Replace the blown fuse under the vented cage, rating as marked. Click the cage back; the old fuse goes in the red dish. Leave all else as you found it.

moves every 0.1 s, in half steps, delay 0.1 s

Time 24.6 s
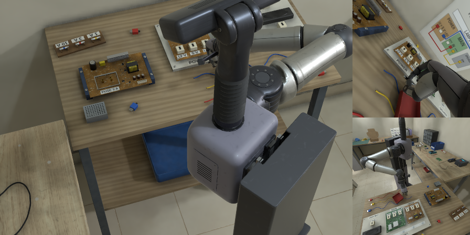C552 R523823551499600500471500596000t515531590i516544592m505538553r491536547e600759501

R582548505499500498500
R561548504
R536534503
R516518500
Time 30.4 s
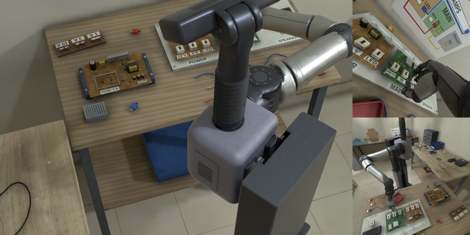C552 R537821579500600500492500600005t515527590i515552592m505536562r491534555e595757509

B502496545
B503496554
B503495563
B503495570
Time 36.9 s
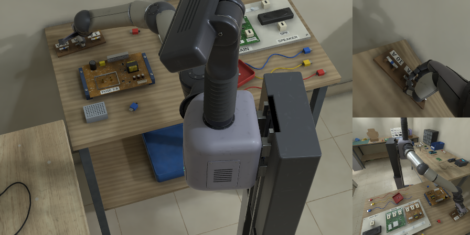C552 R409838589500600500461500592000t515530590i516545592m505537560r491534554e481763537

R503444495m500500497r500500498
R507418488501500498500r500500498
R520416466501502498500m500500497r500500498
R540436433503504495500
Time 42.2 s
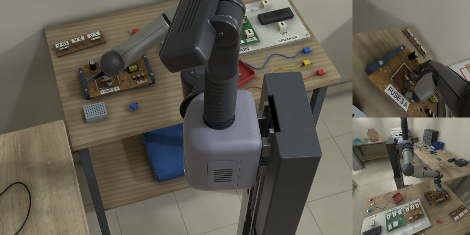C552 R435835545500600500471500596007t514525591i515553592m506537558r491535551e508759542

R501482498m500499504r500499504
R500456494
R498434486
R496426476
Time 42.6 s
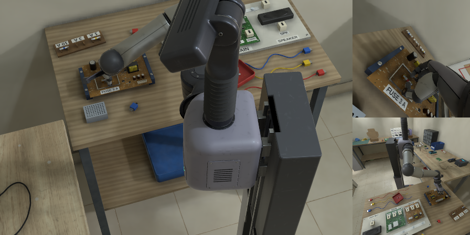C552 R435831544500600500470500596007t514525591i515554592m506536562r492534555e510759542

R494440477
R495464483
hold
hold
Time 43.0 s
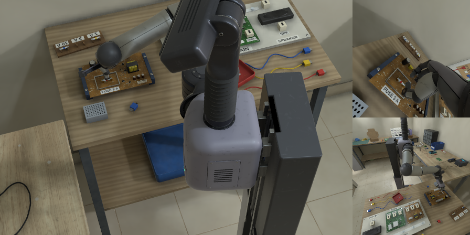C552 R434823541500600500471500596007t514525591i515554592m506536562r492534555e511759542

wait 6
Rt500499501i500501502m500500501
Rt501493507i499508509m499501510
Rt500481513i500522513m498510527
Rt499471512i502530510m499534539
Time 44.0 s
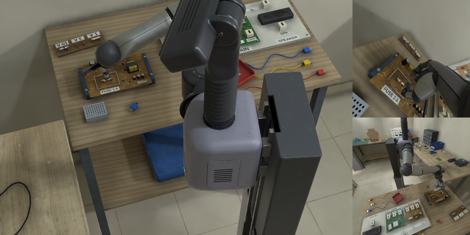C552 R434822541500600500471500596013t515522595i514559598m505536568r492534555e511759542

Rt499472506i505526503m500550532
Rt498481501i505514500m501541517
Rt499491499i504506499m502524503
Rm501510500
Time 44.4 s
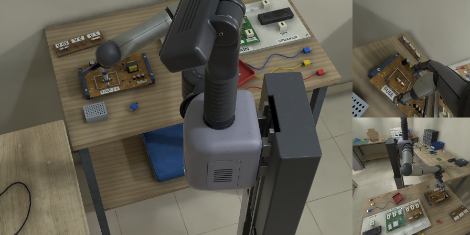C552 R434822541500600500471500596081t513492604i518588604m505583606r492534555e511759542

hold
hold
R493498473t500508501i500492501m500493500
R485498444t500509501m500490500
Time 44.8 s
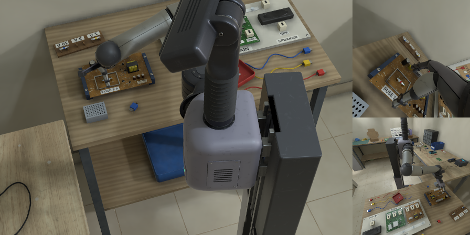C552 R434822541500600500471500596081t513490603i520589604m505589605r492534555e510759542

R477498413i500493501m500495500
R471500394500502500500t500504500i500496500m500496500
R469504386t500504501
R472508389t500501500m500497500
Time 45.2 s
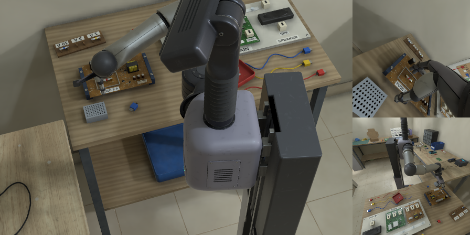C552 R430822527500600500471500596069t513499604i520580605m505581605r492534555e498759542

R481522420t500505500i500499500m500499500
R490534455t500499500m500499500
R497532482t500499500
hold
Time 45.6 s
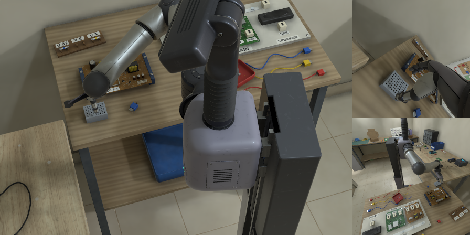C552 R427827515500600500472500596065t513501605i520578605m505579605r492534555e488760540

hold
hold
hold
R501518498
R502536499
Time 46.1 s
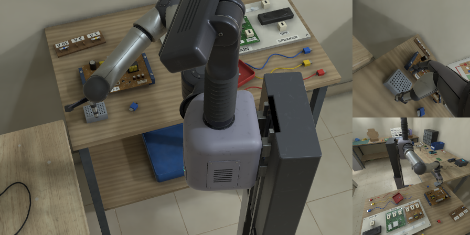C552 R427828514500600500471500596066t513500605i520578605m505579605r492534555e487760539

R500546500e488514495
R499540498e491514496
R499526498
hold
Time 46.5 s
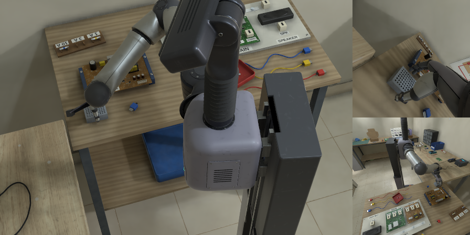C552 R427835515500600500471500596066t513500605i520578605m505579605r492534555e485762539

hold
hold
hold
Rt500504500i500495500m500495500
hold
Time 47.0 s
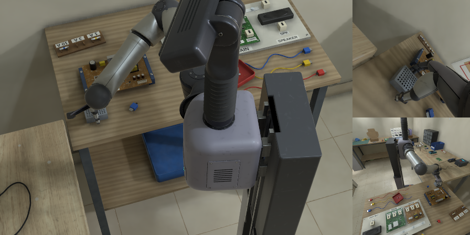C552 R427836515500600500471500596064t513501605i520577605m505578605r492534555e485762539

Rm500495500
Rt500504500i500495500m500495500
Ri500495500m500495500
Rt500503500i500495500m500495500
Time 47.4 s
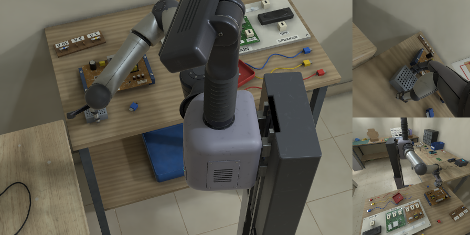C552 R427836515500600500471500596053t513506605i520571605m505571606r492534555e485762539

Rt500503500i500495500m500495500
Rt500503500i500495500m500495500
Rt500504500i500495500m500495500
Ri500499500m500498499
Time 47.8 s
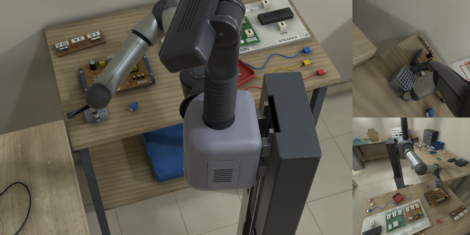C552 R427836515500600500471500596047t513507605i520566605m505567606r492534555e485762539

Rt500513499i500496499m500495498r500500498
Rt501521497i499492498m500492497
R501484498t501522497i499490499m500490498r500500497
R501458498t501523496i499488498m500488497
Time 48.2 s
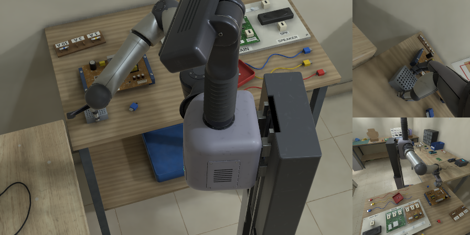C552 R427836515500600500471500596045t513509605i519566605m505566605r492534553e485762539

R501430504r500500498
R505410517502500499500r500500498
R511418542506500498500r500500498
R521442577507500496500
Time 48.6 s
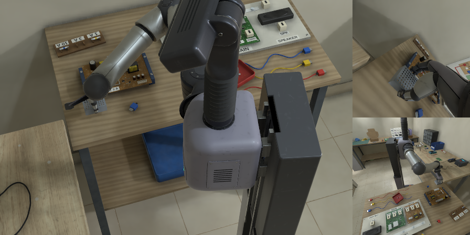C552 R428823517500600501471499596045t512509605i520566605m506566605r492534551e491759540

R526470605511498495500t502523496r500500498
R530488620511498495500
R528504613512500497500
R524522591510500497500r500501498
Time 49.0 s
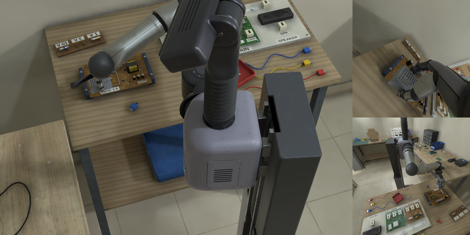C552 R432820536503600507471495595044t513509605i520566605m506566605r492534549e505759542

R517538562508500498500
R509544533
R503538512
R500524500r500501499
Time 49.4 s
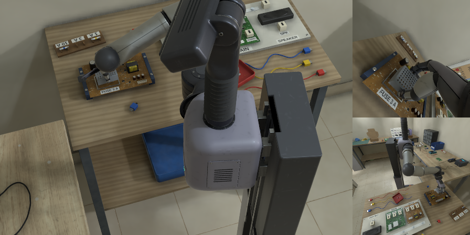C552 R434826544504599510470492595044t513509605i520566605m506566605r492535547e507759542

R499510498
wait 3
R499500498
R498502499498502501500
R498504499
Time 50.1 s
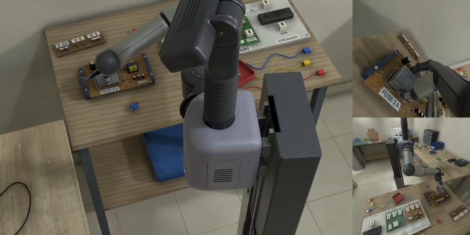C552 R434828544504599510471492595044t513509605i520566605m506566605r492536547e506759542

R498504499
R499504496
R499504496
R498502494
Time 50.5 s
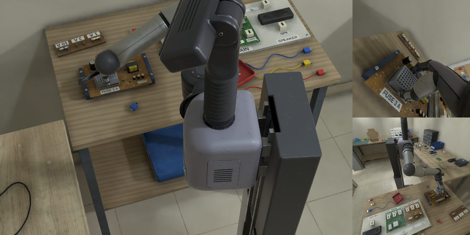C552 R434829544504600509471493596044t513509605i520566605m506566605r492536547e506759542

R498502494498500501500
R498502494494500502500
R499502498490500503500
R500504500487500506500
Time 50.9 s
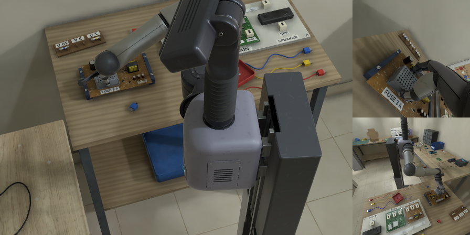C552 R434830544503600507472494596044t513509604i520566605m506566605r492536547e506759542

R501504502485500506500
R501504502
Rt503522496
hold
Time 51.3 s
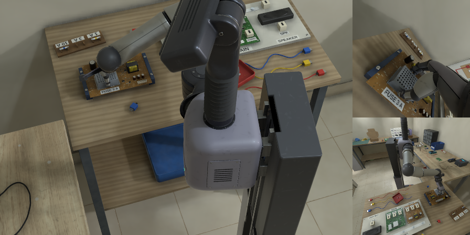C552 R434830545500600500472500596044t512509604i520566605m506566605r492536547e508759542

R499500498498500501500
hold
hold
hold
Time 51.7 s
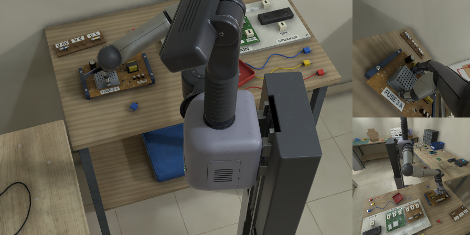C552 R434831545500600499471501596044t513509604i520566605m506566605r492536547e509759542

R499502498t504532492i499483497m499484496
R499506498t504535490i499482496m499482495
R499516498t504537490i499480496m499481495
R499524498
R499532498t504537489
R499538498t503537489m500481494
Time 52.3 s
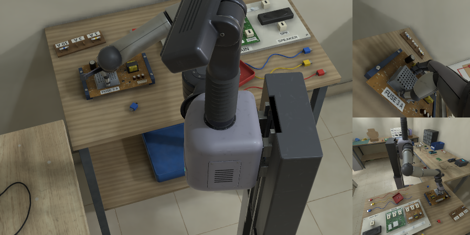C552 R434831545499600499472500596044t513509605i520566605m505566605r492536547e508759542

R499538498
R499532498
R499520498
R499508498497498497500
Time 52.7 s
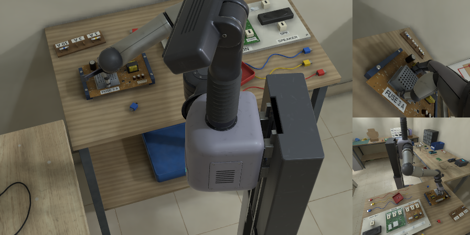C552 R434832545499600500472499596044t513509604i521565605m505565604r492536547e508759542

R499498498
R501490496
R501488496
R499488496
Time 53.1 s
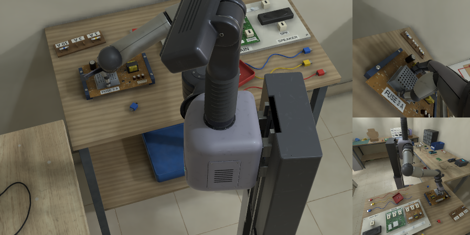C552 R434832545500600499471501596044t513509604i521565605m506565604r492536547e509759542

R499488496
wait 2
Rt501520497i499490499m500490498
Rt500501500i500499500m500499500
Rt500499500i500501500m500501500
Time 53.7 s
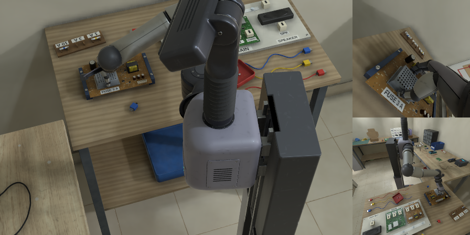C552 R434831545500600499471501596045t513508604i521565606m506565605r492536547e509759542

Rt500497500i500503500m500502500
Rt500497500i500503500m500503500
Rt500494500i500507500m500507500r500499502
Rt500492500i499511500m500513500r500498505
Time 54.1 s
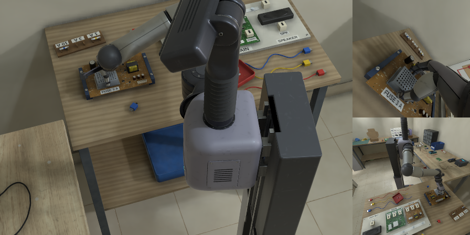C552 R433830545500600499471501596051t513505605i521569606m506569605r492536547e509759542

Rt500495500i499509500m500509500r500498506
Rr500499505
Rt500501500r500500504
R501486498r500500503
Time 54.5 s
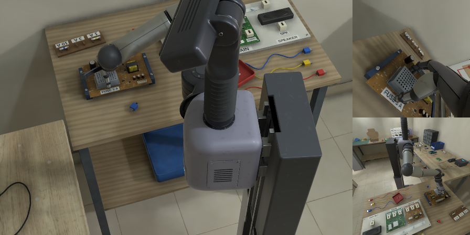C552 R434830545500600499471501596067t513499605i520579606m506579605r492534553e509759542

R499462498
R503436489
R507418471
R515414448e516494500
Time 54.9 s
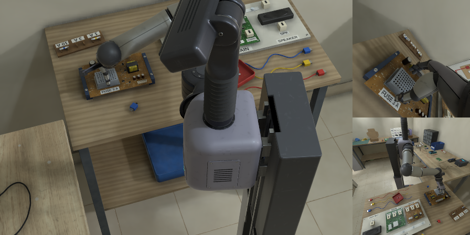C552 R434824544500600499471501596067t513500605i520579606m506579605r492534555e512759542

R522420426e508492500
R524434419
R522450426
R515466448
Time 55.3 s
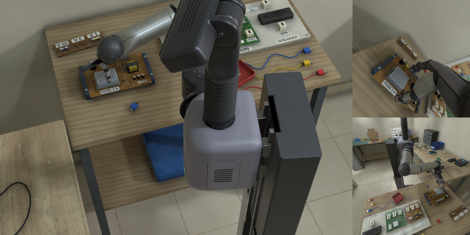C552 R437811533500600499471501596067t513500605i520579606m506579605r492534555e513758542

R507480471
R503492487
hold
hold
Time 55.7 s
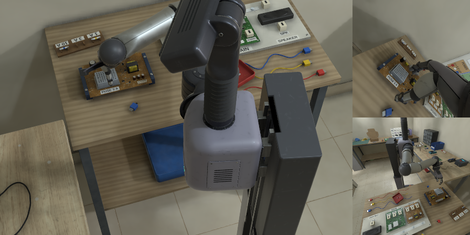C552 R439808528500600499471501596067t513500605i520579606m506579605r492534555e513758542

hold
hold
hold
hold
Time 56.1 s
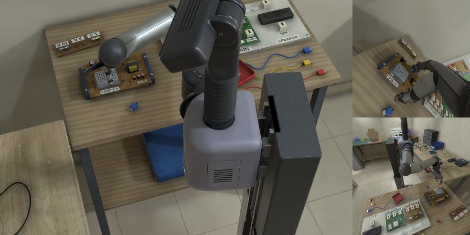C552 R439808528500600499471501596067t513500605i520579606m506579605r492534555e513758542

hold
R499498498
hold
hold
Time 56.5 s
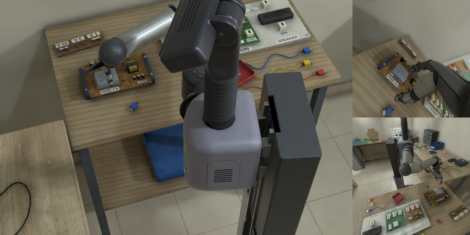C552 R439808528500600499471501596067t513500605i520579606m506579605r492534555e513758542

done
